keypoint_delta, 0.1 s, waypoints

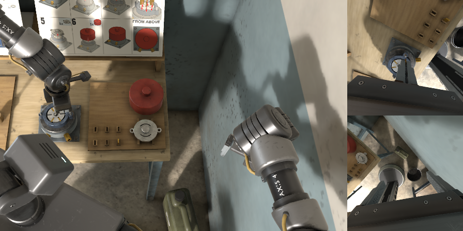R 276 869 291, 0 100 0, 89 0 -45, 110. L -236 1085 528, 0 100 -1, 28 -1 -96, 3. Camera 1210, 9 90 43, 99 -10 0

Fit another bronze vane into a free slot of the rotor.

R500500499501500502500500500 L483515502496500504505500496
